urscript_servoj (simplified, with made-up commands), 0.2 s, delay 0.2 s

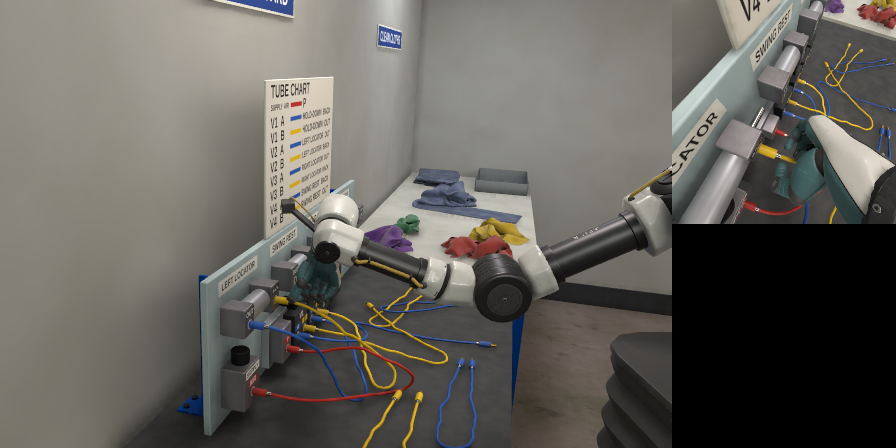R joints 53 9 57 -17 -94 111, 645 -393 1039, 48 16 -86, -31 -89 -34, 12, tips 17 29 107, 17 66 108, 6 45 72, -10 41 64, -22 40 57. Torso joints 425. Base. Camera 654 708 1510, -8 -96 -26, -100 7 3
servoj([0.9199, 0.1655, 0.9929, -0.2880, -1.6433, 1.9287])
rq_move(224)
set_thumb([0.017, 0.029, 0.107])
set_index([0.017, 0.066, 0.108])
set_middle([0.006, 0.045, 0.072])
set_ring([-0.010, 0.041, 0.064])
set_little([-0.022, 0.040, 0.057])
set_torso([0.425])
set_base([0.000, 0.000, 0.0000])

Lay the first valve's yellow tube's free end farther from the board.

servoj([0.9073, 0.1740, 1.1011, -0.2911, -1.7481, 1.9097])
rq_move(227)
set_thumb([0.018, 0.028, 0.106])
set_index([0.018, 0.065, 0.108])
set_middle([0.007, 0.044, 0.074])
set_ring([-0.010, 0.040, 0.066])
set_little([-0.022, 0.040, 0.058])
